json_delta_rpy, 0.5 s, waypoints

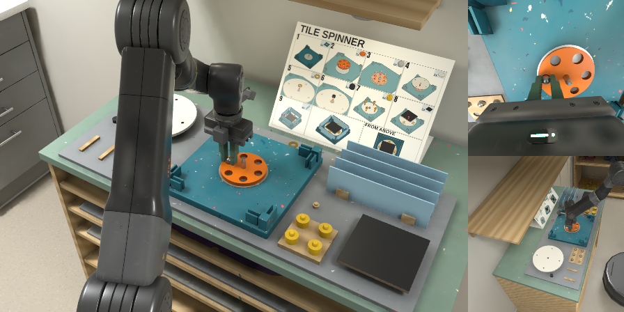R 595 161 59, -1 0 -100, 1 -100 0, 17. Base. Camera -212 -374 888, 64 41 -65, 53 -85 -1

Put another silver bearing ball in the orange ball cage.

{"arm": {"position": {"x": -0.1, "y": 0.2, "z": 10.1}, "grip": 0.28}}
